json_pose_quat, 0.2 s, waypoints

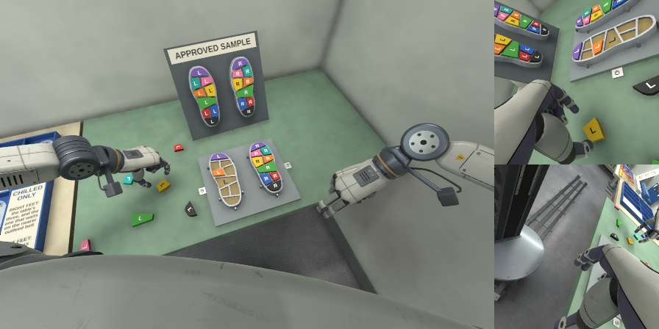R 365 -188 107, 0 1 -100, -49 87 1, 86, tips 15 -4 124, 24 98 126, 6 98 126, -10 40 66, -22 39 60. L 384 327 60, 0 0 -100, -80 60 0, 29, tips 15 -16 124, 15 -77 125, 6 -43 74, -10 -41 66, -21 -39 60. Base. Head 10 57. Camera 118 11 625, 53 9 -84, 17 -99 0
{"right": {"position": [0.365, -0.188, 0.107], "rotation": [0.000, 0.253, -0.968, -0.004], "gripper": 0.086, "thumb": [0.015, -0.004, 0.124], "index": [0.024, 0.098, 0.126], "middle": [0.006, 0.098, 0.126], "ring": [-0.010, 0.040, 0.066], "little": [-0.022, 0.039, 0.060]}, "left": {"position": [0.384, 0.327, 0.060], "rotation": [0.001, -0.450, 0.893, -0.001], "gripper": 0.029, "thumb": [0.015, -0.016, 0.124], "index": [0.015, -0.077, 0.125], "middle": [0.006, -0.043, 0.074], "ring": [-0.010, -0.041, 0.066], "little": [-0.021, -0.039, 0.060]}, "base": [0.000, 0.000, 0.000], "head": [0.172, 1.001]}

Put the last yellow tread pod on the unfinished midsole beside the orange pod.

{"right": {"gripper": 0.087, "middle": [0.006, 0.098, 0.125], "ring": [-0.010, 0.041, 0.066], "little": [-0.021, 0.039, 0.059]}, "left": {"position": [0.383, 0.327, 0.035], "rotation": [-0.001, -0.448, 0.894, 0.000], "thumb": [0.015, -0.017, 0.124], "little": [-0.021, -0.039, 0.059]}}
